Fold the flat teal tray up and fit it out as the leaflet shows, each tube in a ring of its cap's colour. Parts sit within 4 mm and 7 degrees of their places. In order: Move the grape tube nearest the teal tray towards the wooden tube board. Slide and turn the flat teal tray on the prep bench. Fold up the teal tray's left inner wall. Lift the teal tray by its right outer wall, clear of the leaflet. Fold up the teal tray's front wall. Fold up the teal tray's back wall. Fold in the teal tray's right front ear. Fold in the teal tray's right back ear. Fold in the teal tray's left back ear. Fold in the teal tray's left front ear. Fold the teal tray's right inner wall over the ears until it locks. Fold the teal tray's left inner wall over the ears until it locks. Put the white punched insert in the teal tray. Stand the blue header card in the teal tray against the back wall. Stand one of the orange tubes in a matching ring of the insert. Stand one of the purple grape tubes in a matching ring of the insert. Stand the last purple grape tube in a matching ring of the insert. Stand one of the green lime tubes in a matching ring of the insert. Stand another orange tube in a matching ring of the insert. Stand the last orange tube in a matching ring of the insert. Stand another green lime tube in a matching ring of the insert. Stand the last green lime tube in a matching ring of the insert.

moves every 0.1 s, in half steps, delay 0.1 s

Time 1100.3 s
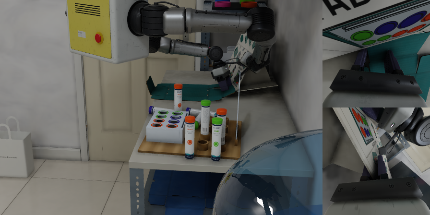C520 R599632761489532594417445509011e589568653 L580666773534592482456498410046e484607777

R494500506 L501516484
hold
R492498505 L502516482
R491498506
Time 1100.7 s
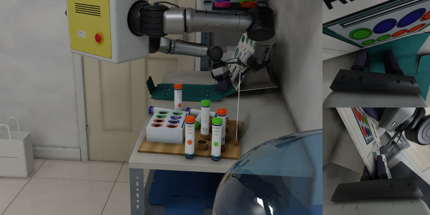C520 R599632761489531594417445509010e589568654 L580666773534592482457498410046e484607777

L500516481
L502516482
L501516479
L501516479
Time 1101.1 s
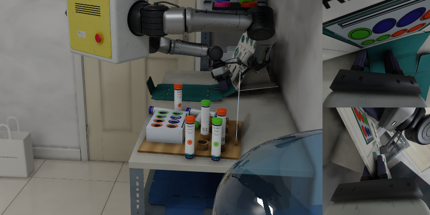C520 R599631761488531594417445508010e589567654 L580666773534592482457498410046e484607777

L502516478
R490500508
L500516477
L500516477
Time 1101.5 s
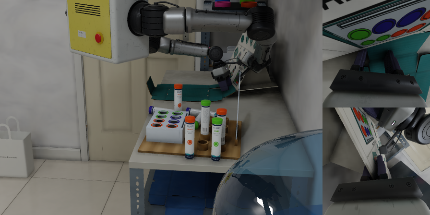C520 R599631760488531594417445508010e589567654 L580666772534592482457498410047e484607778

L500518477
hold
R491502511 L500516477
L501516475
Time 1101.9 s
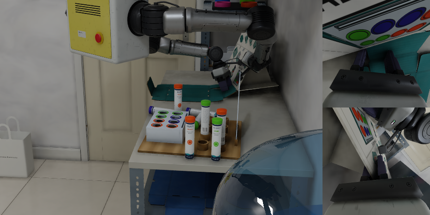C520 R600631760488530595417444507010e589567654 L580666772534592482457498410048e484607778

L501516475504504500507
L501518475
hold
L500516474
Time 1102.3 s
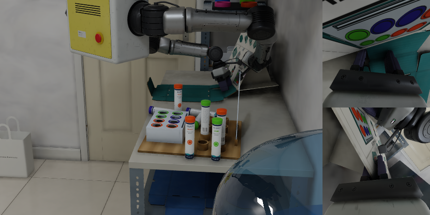C520 R600630760487530595417444506011e589567654 L580666772534592483458499409048e484608778

hold
L501516475
L502516473
hold
